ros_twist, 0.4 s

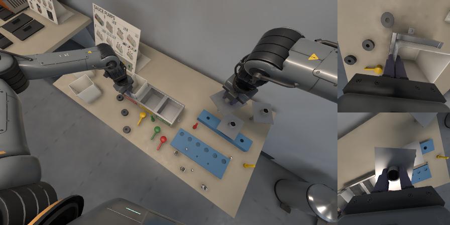R 532 -143 304, 15 -8 -99, -50 -87 0, 31. L 504 366 114, 3 0 -100, 97 -25 3, 7. Base. Head 19 69. Camera 213 18 783, 34 12 -93, 32 -95 0

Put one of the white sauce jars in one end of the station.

right_twist: {linear: {x: 0.000, y: 0.000, z: 0.000}, angular: {x: 0.00, y: 0.00, z: 0.00}}
right_gripper: {position: 0.022}
left_twist: {linear: {x: -0.001, y: 0.001, z: -0.012}, angular: {x: 0.00, y: 0.01, z: -0.01}}
left_gripper: {position: 0.020}
cmd_vel: {linear: {x: 0.000, y: 0.000}, angular: {z: 0.000}}
head: {pan: 0.00, tilt: 0.00}
